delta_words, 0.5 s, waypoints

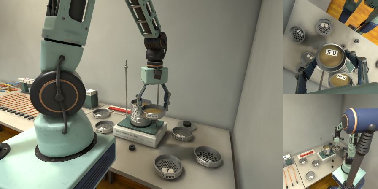R 54 267 620, 1 100 0, -94 0 -33, 108. Base. Camera 465, 0 31 95, 100 -2 0

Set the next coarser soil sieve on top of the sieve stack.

R left 67 up 32 away 74 tipleft 1 close 13
